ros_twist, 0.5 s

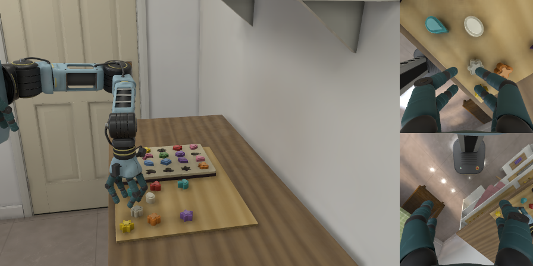R 283 -38 1220, 0 0 -100, 0 100 0, 112, tips 19 -66 131, 19 66 131, -19 66 131, -19 -66 131. L 438 241 962, 0 0 -100, 100 3 0, 30, tips 19 23 131, 19 -23 131, -19 -23 130, -19 23 130. Base. Camera 1051 -463 1513, -45 82 -36, 87 48 2

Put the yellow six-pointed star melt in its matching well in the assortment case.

right_twist: {linear: {x: 0.001, y: -0.002, z: 0.000}, angular: {x: 0.00, y: 0.00, z: 0.00}}
right_gripper: {position: 0.112}
right_thumb: {thumb_x: 0.000, thumb_y: 0.000, thumb_z: 0.000}
right_index: {index_x: 0.000, index_y: 0.000, index_z: 0.000}
right_middle: {middle_x: 0.000, middle_y: 0.000, middle_z: 0.000}
right_ring: {ring_x: 0.000, ring_y: 0.000, ring_z: 0.000}
left_twist: {linear: {x: 0.069, y: -0.116, z: -0.020}, angular: {x: 0.00, y: -0.01, z: 0.11}}
left_gripper: {position: 0.030}
left_thumb: {thumb_x: 0.000, thumb_y: 0.000, thumb_z: 0.000}
left_index: {index_x: 0.000, index_y: 0.000, index_z: 0.000}
left_middle: {middle_x: 0.000, middle_y: 0.000, middle_z: 0.000}
left_ring: {ring_x: 0.000, ring_y: 0.000, ring_z: 0.000}
cmd_vel: {linear: {x: 0.000, y: 0.000}, angular: {z: 0.000}}
